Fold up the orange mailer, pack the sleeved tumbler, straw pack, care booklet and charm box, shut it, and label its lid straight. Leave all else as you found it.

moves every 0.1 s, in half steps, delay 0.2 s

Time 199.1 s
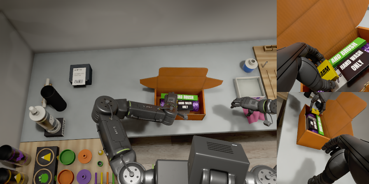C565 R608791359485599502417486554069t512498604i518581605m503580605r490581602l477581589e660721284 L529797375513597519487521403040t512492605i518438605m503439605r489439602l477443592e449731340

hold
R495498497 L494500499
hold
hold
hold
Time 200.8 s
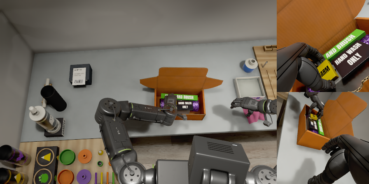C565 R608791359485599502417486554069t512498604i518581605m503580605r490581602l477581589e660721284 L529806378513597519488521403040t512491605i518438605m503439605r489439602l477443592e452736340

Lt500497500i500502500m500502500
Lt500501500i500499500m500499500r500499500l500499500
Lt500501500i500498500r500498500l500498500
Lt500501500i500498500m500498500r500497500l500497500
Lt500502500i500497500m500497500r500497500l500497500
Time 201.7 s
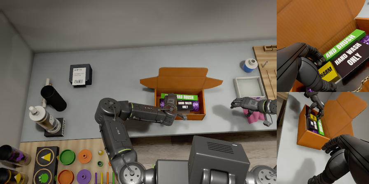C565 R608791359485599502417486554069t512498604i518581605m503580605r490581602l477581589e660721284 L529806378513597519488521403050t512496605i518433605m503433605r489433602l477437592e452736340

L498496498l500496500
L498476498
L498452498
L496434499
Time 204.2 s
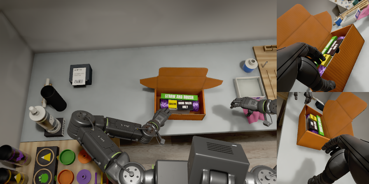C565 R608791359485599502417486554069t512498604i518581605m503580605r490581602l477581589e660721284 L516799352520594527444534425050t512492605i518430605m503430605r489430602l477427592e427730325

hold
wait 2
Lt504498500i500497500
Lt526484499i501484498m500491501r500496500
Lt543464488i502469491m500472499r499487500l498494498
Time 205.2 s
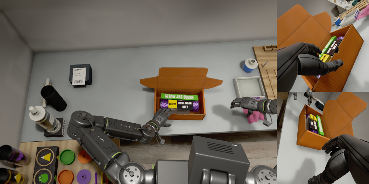C565 R608791359485599502417486554069t512498604i518581605m503580605r490581602l477581589e660721284 L516799352520594527443534425047t556460594i520400597m503401605r488414602l475420589e426730324

Lt493491493i501495495m500495495r499493493l498494494
Lt495497498i501496495l499496496
Rt504502501i500502499 Lt496498500
Rt528518500i501511497m500508500r499503500l499501500 Li500499498
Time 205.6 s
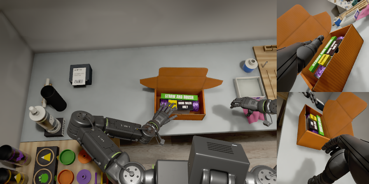C565 R608791359485599502417486554069t512498604i518581605m503580605r490581602l477581589e660721284 L516799352520594527443534425025t551415563i522383585m503373587r485381584l468400575e426730324

Rt546541489i503527488m500522497r499512498l497504498
Rt542561473i504534480m500534491r497529490l494511494
Rt513567461i503524483m500537482r496533483l492516488
Rt488552467i502512490m500521488r497525484l492518484
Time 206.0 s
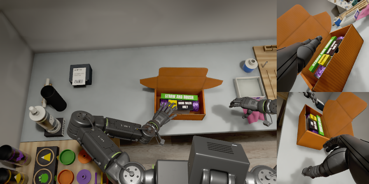C565 R608791359485599502417486554064t541515604i519593602m503590605r489585602l476582589e660721284 L516799352520594527443534425025t547413563i523380581m503371586r485378582l467397572e426730324

Rt486527482i501505495m500510491l495514486
Rt493509493i501503496m500505494r499506495l497507492
Rt494504498i500502497
R505496515498502500500t495502500m500502498r500501499 L498518500502500498500
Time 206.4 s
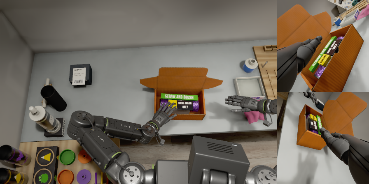C565 R608791359485599502417486554025t552584564i522619584m503624590r485619584l468600576e660721284 L516799352520594527443534425025t547413563i523380581m503371586r485378582l467397572e426730324

R517492545493502496500l500500499 L500550500507500495500
R529490576489502496500t499501500m500501500 L504578501510502492500
R535488595485502495500l500501499 L504588501510502492500e521568490
R531490605484502497500l499502497 L504582501508500493500e524558495
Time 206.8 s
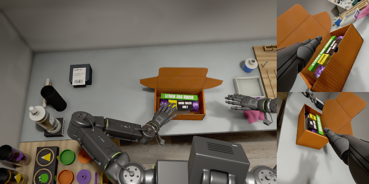C565 R609790361485599501417487554024t547587563i522619584m503628586r485622582l467601575e659721286 L516801352521594528443535425025t547413563i523380581m503371586r485378582l467397572e427732324

R520490609482502496500 L504568501
R502494605484502499500 L504556501502500498500
R483496599484502499500e431512612 L503548503
R458498581488500499500e434510596 L501536504
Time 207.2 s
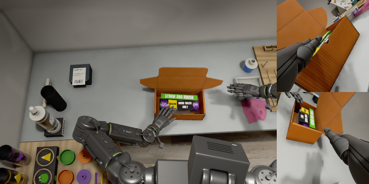C565 R614789377487599493417493556024t547587562i522619584m503629586r485622582l467601575e654724300 L517814353524592532445540427025t547413563i523380581m503371586r485378582l467397572e430742323

R435500554e448504571 L500522502
R434506514502496498500e477502530
R451512473513492499500e512500484 Li500501502l500502502
R471520443521490498500 L498506498l500502502
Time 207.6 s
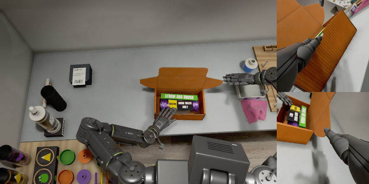C565 R609789390487598485417498556024t547587562i522619584m503629586r485622582l467600575e644725315 L517820354525591533445541428026t547413563i523377578m503371586r485378581l467396571e432746323

R483524425525490499500 Lm501500500r500501501l500501501
R481526418525492497500i501502497 Li500504505l499500499
R470526418521496496500 Li500505507m501501501r500501502l499499498
R456522421517502496500i502502497 Li500507509
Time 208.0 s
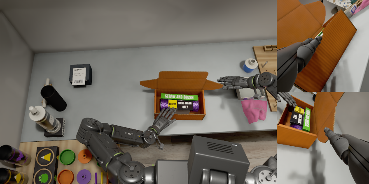C565 R603792385489599493415494553024t547587562i521619584m503629586r485622582l467600575e647725310 L517820354525591533445542428028t547413563i523375576m503370585r485378581l467398573e432746322

R438516425511508494500i503502496 Ll500499499
R424506435508514493500i503502496e512474484 Lm500501501r500502502
R409498446501520494500i504502496 Li500507509r500503503l500500501
R400494460500522498500i504501496 Li500508509r500502502
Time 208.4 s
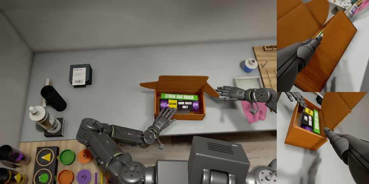C565 R599795374491600502415491552024t547587562i521620583m503629586r485622582l467600575e653725301 L517820354526591533445542428027t547413563i523375576m504371585r485378581l466397571e432746322

R393492475503522503500 Li500509510m500499500r500501500
R395492492507522508500i503501496 Li500509510
R400492509510522512500i503502495 Li500510510
R409496524512520513500i500501499m502501499 Lr500499500l501500500
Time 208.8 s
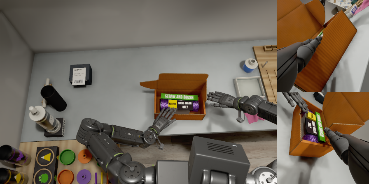C565 R584796366494600505421492561025t547587562i523620581m503629586r485622582l467601575e653722303 L518820354526591533445542428026t547413563i522377578m504371586r485379583l466396571e432746322

R419500536512518513500i498502500 Li501509510m500502501
R427502544514518513500i498499504m503500499 Li501509510l501500500
R436506552514518513500m502501498 Lm499500500l500500499
R450508553512514511500m501501498 Lm500499499r500499499l500501500
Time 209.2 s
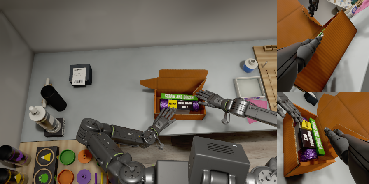C565 R570795368489599511429485569025t547587562i524623577m503628587r485622582l467601575e648728308 L518820354526591533445542428025t547413563i522379580m504371586r485378582l467397572e432746322

R469508551510510508500m500502498 Ll499500499
R483506541 Li500511511l499499498
R493502525505502503500m499500500r500500499l500502498 Lr500499499l499499497
R493502494 Ll499499497
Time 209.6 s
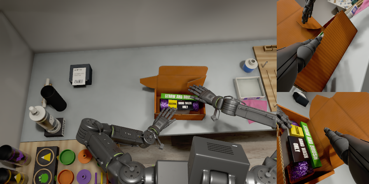C565 R561796376484597517436477573025t547587562i523621581m505629585r485621583l467601574e643736313 L518819354526591534445542428025t547413563i523379580m504371586r485377581l467398573e432746322

R491504455502502502500r499501498l500502498 Ll499499497
R485508419503504503500r499501499l500502498 Ll499498496
R479512395505510505500r499500500l500502498e521548439 Ll500498495
R474516384511514506500r500501500l500502498e515560430 Ll500497494
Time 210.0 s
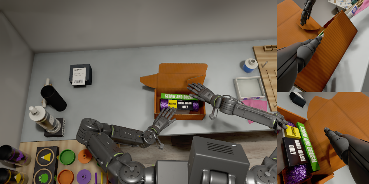C565 R560797377483597520437474573025t547587562i523621581m504629585r486621582l467603572e642738313 L518819354526591534445542428025t547413563i523379581m504371585r485377580l466398573e432746322

R471520379512518509500m500500501 Ll500498496
R473516398512518509500 Ll500501502
R482510433 Ll500501503
Rm500499500r500501499
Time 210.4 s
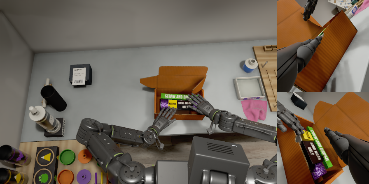C565 R557799361482595525443469576025t547587562i523621581m504629585r485623581l467605570e645747302 L518820354526591533445542428025t547413563i523379581m504371585r485377580l466395568e432746322

Li499511511l500501502
R497500495502500500500 Ll500501501
R498500498m500499500
Rm500499500
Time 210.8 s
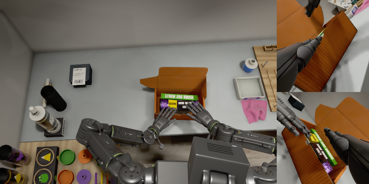C565 R554800353480594529448465578024t547587562i523621581m504627588r485623581l467604570e645752296 L518820354526591533445542428025t547413563i523379581m504371585r485377580l466396571e432746322

Rm500503496
Ll500499498
Li500511511
Ll500498497
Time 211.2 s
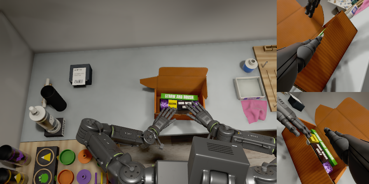C565 R554800353480593530448464578022t547587562i523621581m504624591r485623580l467604570e645753296 L518819354526591534445542428025t547413563i522379581m504371585r485377580l467398573e432746322

R500502500
R502502500 Ll500498497
Ll500499496
Li500512511
Ll500500498
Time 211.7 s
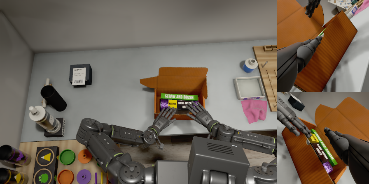C565 R554801353480593530448464578023t547587562i523621581m504626589r485623580l467604570e645753296 L518819354526591534445542428025t547413563i522379581m504371585r485377580l467398573e432746322

Ll500499500
Ll499499500
Li500512511l500500502
Li500511510e491522476
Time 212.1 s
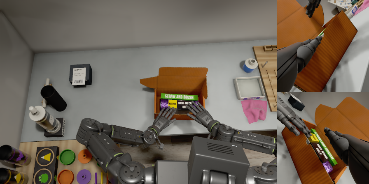C565 R555801353480593530448464578023t547587562i523621581m504626589r485623580l467604570e645752296 L518819354526591533445542428025t547413563i522380582m504371585r485377580l467396570e432746322

Le478544448
Li500510510l500501500e473560425
Ll500499499e475566415
Ll500500499e484566413
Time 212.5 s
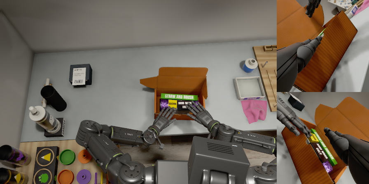C565 R555801353480593530448464578023t547587562i523621581m504626589r485623580l467604570e645752296 L518819354526591533445542428024t547413563i522381582m504371585r485377580l467396571e430748320

Le490564412
Ll500501501e498562414
Le506560413
Le514560415
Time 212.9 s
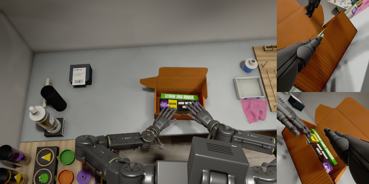C565 R555801353480593530448464578023t547587562i523621581m504626589r485623580l467604570e645753296 L518819354526591533445542428025t547413563i522380581m504371585r485377580l467397571e427758306

Li501511511e520558416
Le526556418
Li501511511e534554419
Le539550420
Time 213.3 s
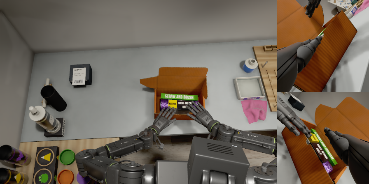C565 R555801353480593530448464578023t547587562i523621581m504626589r485623580l467604570e645753296 L518819354526591533445542428025t547413563i522379581m504371585r485377580l467397572e428767293

Le545548424
Le551546425
R498508498 L491502496e540534437
R497536493503502503500 L472474488494506507500e497500465
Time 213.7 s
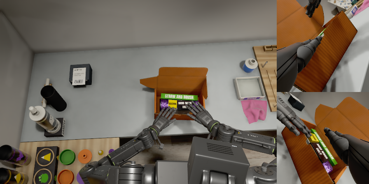C565 R555801353480593530448464578023t547587562i523621581m504626589r485623580l467604570e645752296 L518819354526591533445542428025t547413563i523379581m504371585r485377580l467397572e433775281

R494564491507504506500 L448448485492512509500e445458500
R492578488507504506500 L418428491489520512500
R490576490507504504500 L397422503487526512500i499507506
R491566494 L382428518485530513500i499501501
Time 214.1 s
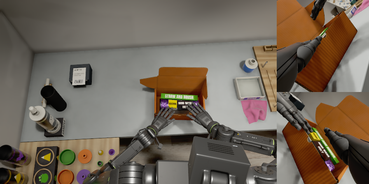C565 R555803353480593531449463578023t547587562i523621581m504626589r485623580l467604570e644755294 L516818354526591532444541428024t547413563i524383585m504371585r485377580l467397572e435777273

R494556501 L373434530483530513500i499493494
R497548503 L365438539483530513500i500491492
R499538504 L360438544483528513500
R500526502 L359436548483526513500i500497496
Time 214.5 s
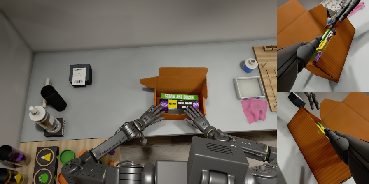C565 R553816352478591534451460577023t547587562i523621581m504626589r485623580l467604570e640762290 L498806354523595521430531436021t547413563i522388590m504371585r485377580l467397572e416755285

Rm500502497 L364434551485526511500i500498497
R500512498498500500500i499498502 L375436557484528509500i500498497
Rm501497503 L391442571484526509500
R502510498m501497503 L415454590482518506500
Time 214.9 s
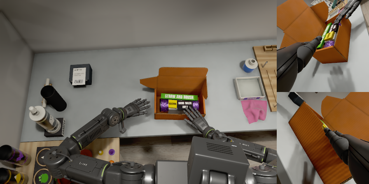C565 R553820353478591535451458577026t547587562i523623579m503630585r485623580l467604570e638764289 L477798360517598509419519444024t547413563i522383585m504371585r485377580l467397572e408733290

Ri500498503m501497503l500499501 L440468608482508508500
Rm501499500l500500499 L464480621480500506500
Rm501496502l500499500 L487486626480498506500
Ri500496505m501499499 L510492627481498504500
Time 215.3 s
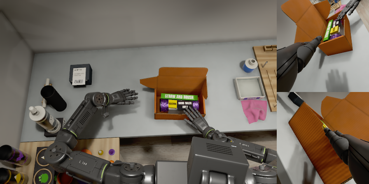C565 R553820353477591536451458577026t547587562i522622579m503630585r485623580l467604571e638765289 L461790372514599498413511452024t547413563i522382585m504371585r485377580l467397572e410735296

Rm501498500 L535496612481498504500
Ri500495506m500501499 L565500577487500503500
Ri500494507m500499502l499500499 L580504536495504503500
Rl499500499 L562512487508508502500
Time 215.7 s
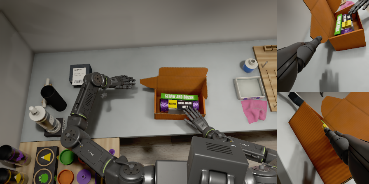C565 R553820353478591536451458577025t547587562i522623578m504628585r485623580l467603572e638765289 L460789391513598487413505451024t547413563i522382585m504371585r485377580l467397572e422741315

Ri501494507m500500501l499500498 L535518452518510502500
Ri501494508m500501499 L515524430524510501500e445506431
Rm500502499l500500498 L511526419525508499500e439498422
Ri500493509l500501498 L518526416522504501500i501497496
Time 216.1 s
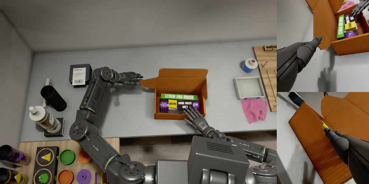C565 R553820353478591536451458576025t547587562i522622579m504627587r485623580l466603572e638765289 L469790394511599487412504454024t547413563i522382585m504371585r485377580l467397572e426743319

Rl500501497 L531524414520500502500
Rm500498502l500502496 L548518418513492505500i502497496
Rl500502495 L565510424509486506500i503498496
Ri501492509m499498502l499503494 L582502434503482505500i503498496
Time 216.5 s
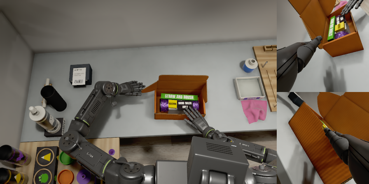C565 R553820353477591536451458576027t547587562i522623578m504630585r485623580l466603572e638765289 L471794382510599500410509457024t547413563i521381583m504371585r485377580l467397572e417742307

Ri501491510m499501499l499503494 L594498444502480502500i503498496
Rl499502494 L601494460503478497500i503498496
Ri501491510m500501499l499502494 L603492477504478493500i504498495
Ri500490510m500501498l500499500 L599492495506478489500i504497495
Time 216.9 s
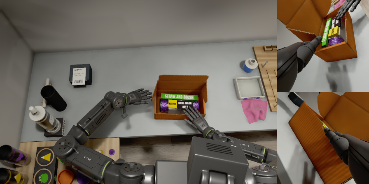C565 R553820353477591536451458577025t547587562i523623579m503628587r485623580l466605570e638765289 L482796372507600504414508449025t547413563i521380582m504371585r485377580l467397572e414741302

Rl501498504 L594496508509480488500i503496493
Ri500489511m500499500l501497506 L587500523511482488500i499498497m502500500
L579502531511482486500
Ri500489510 L571506542511482486500i498499499
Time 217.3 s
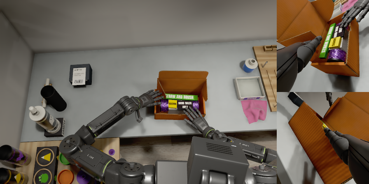C565 R553820353477591535452458577025t547587562i522621580m503630584r485623580l466606567e638765289 L497795370510599508421513439025t547413563i525379581m502372587r485377580l467397572e419747305

L560508545511484488500
Ri500490510m500500501 L543508546510490490500m500498498r500501501
Ri501492508 L526506540r500501501
L515504528
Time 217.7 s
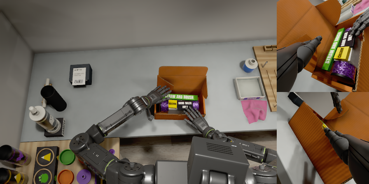C565 R553820353477591535452458577024t547587562i522619582m503628585r485623580l466603571e638765289 L509796376516598514429521433025t547413563i523378580m504372587r485377581l467397572e426755309

Ri500491509 L507502506502498498500r500500499
L505504466502498498500
L505506429503496497500
L507510399505492495500r500501500
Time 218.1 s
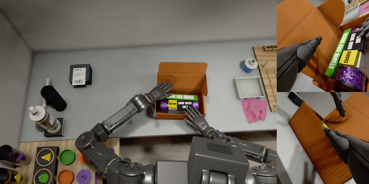C565 R553820353477591535452458577024t547587562i523620581m503629586r485623580l466603571e638765289 L512797381518597518431526432026t547413563i523378579m504371585r485379582l467397572e430758311

Ri500492509 L512514384508488493500r499500500
L516518377510482490500r500500501
Ri500491510 L516520385512482490500r500498499
Ri499489511 L513514419508486491500r500499500
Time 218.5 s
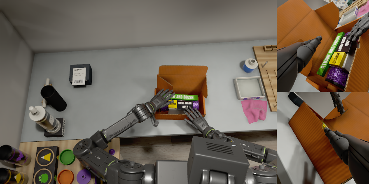C565 R553820353477591535452458577025t547587562i523621581m503629586r485623580l466603571e638765289 L513798369520596521434529431026t547413563i523378579m504371585r485379582l467397572e427761302

Ri499489512 L508508455505492495500
Lr500501501
hold
Ri499487513 L500500498
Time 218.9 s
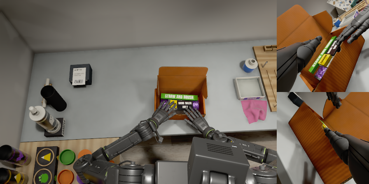C565 R553820353477591535452458577025t547587562i523622580m503629586r485623580l466603571e638765289 L516800355522594528441535427026t547413563i523378579m504371585r485377581l467397572e427768288

Ri499486513
hold
Ri500489511 L502496500
Ri500490510 L513472505506496493500
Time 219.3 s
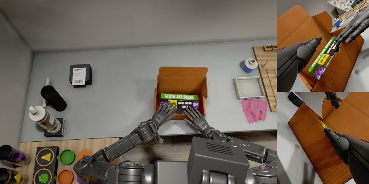C565 R553819353477590536452457576024t547587562i522620582m503629586r485623580l466603571e638765289 L516801354522593528442536427026t547413563i523378579m504371585r485378582l467397572e428768287

L527442510511494486500
Ri500489510 L538418514516490481500
L545404518519490477500
Ri500489510 L548398527519488477500
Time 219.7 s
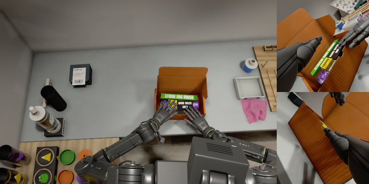C565 R553820353477590536452457576025t547587562i522621581m503629586r485623580l466603571e638765289 L518796355525592531445540427026t547413563i523378579m504371585r485378582l467397572e428769287

Ri500489510 L548396535516488481500
Ri500490510 L542396552511488486500
L539400568506488493500
L536404579501488496500
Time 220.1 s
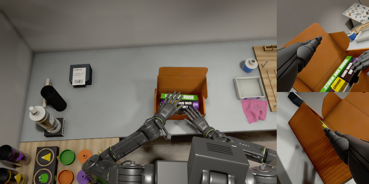C565 R553820353477591535452458577024t547587562i522619582m503629586r485623580l466603571e638765289 L525780360533585541454552428026t547413563i523378579m504371585r485378582l467397572e435774289

R505506497 L535408587498488500500
R520484492495496495500e522470513 L532420591498490500500
R540454486493492494500e547440512 L529440596498490502500
R562428487490490492500e565408510 L526466598498490502500
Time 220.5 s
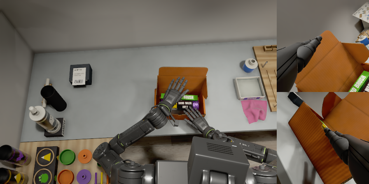C565 R553820353477591535452458577024t547587562i523620582m503629586r485623580l466603571e638765289 L531766373532584544460554426026t547413563i523378579m504371585r485378582l467397572e446775303

R576410488488490491500i500492507e573388503 L523490593
R589402494486492491500i500502498e572374497 L516512569500494500500
R598402500484494488500i500507493 L506530538502496500500
R601402505484496488500i500508492 L500534508
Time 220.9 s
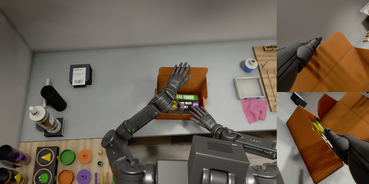C565 R562810351479593530446464576019t547587562i522609592m503628586r485623580l466603571e646754290 L535761388529585544463552423026t547413563i523378579m504371585r485378582l467397572e455772316

R604402510482496488500i500507493 L497530485504498499500
R605402514482496488500 L496520471506500499500
R601404524482498490500 L496514462508500500500
R582420546482502496500i500501499 L496512462508500500500
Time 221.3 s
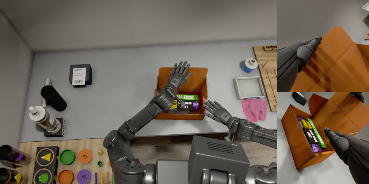C565 R578795352485597521442474577024t547587562i522619583m503628586r485623580l466603571e656734288 L535765390528585545464553423026t547413563i523378579m504371585r485378582l467396571e457772316

R556438573481506502500 L496514460508500500500
R532458597482508508500 L496518462511500498500i500501501l500502503
R517470610481510510500 L495522464513500499500
R510476617483510513500 L496528462515500497500l500503504
